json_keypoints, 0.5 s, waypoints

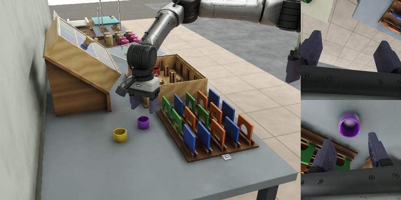R 593 -340 875, 0 0 -100, 51 -86 0, 58. L 436 107 1082, 0 0 -100, 0 -100 0, 94. Base. Camera 1001 388 1330, -45 -76 -46, -85 52 -2
{"right": {"points": [592.9, -340.2, 994.9, 572.9, -306.5, 875.0, 612.2, -373.6, 874.8]}, "left": {"points": [436.2, 106.9, 1202.0, 436.2, 49.9, 1082.0, 436.2, 163.9, 1082.0]}, "base": [0.0, 0.0, 0.000]}

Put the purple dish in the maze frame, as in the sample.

{"right": {"points": [592.2, -340.3, 951.4, 581.9, -323.0, 831.4, 601.7, -357.3, 831.3]}, "left": {"points": [435.9, 106.8, 1201.8, 435.9, 49.8, 1081.8, 435.9, 163.8, 1081.8]}, "base": [-0.1, 0.0, 0.000]}
